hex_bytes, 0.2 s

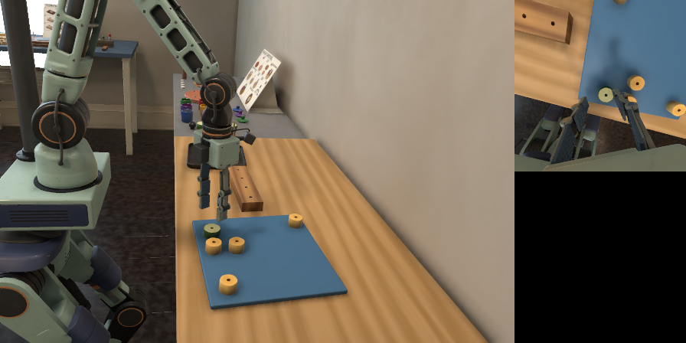R -61 493 854, 0 100 1, 67 1 -74, 56. Base. Camera 578, 4 42 91, 100 -9 0

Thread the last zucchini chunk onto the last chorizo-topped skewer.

7A287F8578018027E7975800800800
